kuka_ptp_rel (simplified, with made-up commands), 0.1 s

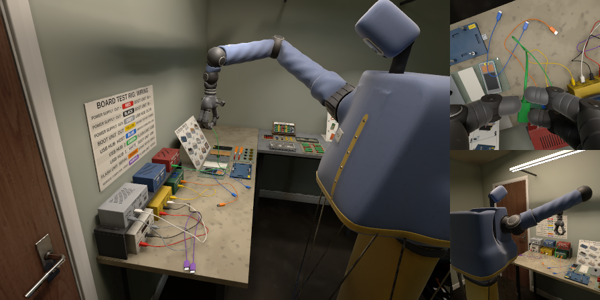R joints 135 56 -131 114 -78 20 79, 670 -425 362, 1 0 -100, 46 89 1, 5, tips 0 -16 160, 15 8 161, -15 14 161. Torso joints 797. Base. Camera 531 771 739, 4 -92 -38, -100 -6 5

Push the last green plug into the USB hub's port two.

PTP_REL {A1 -1.25, A2 -1.42, A3 0.87, A4 1.23, A5 1.56, A6 -0.30, A7 1.59}
GRIP(0.0)
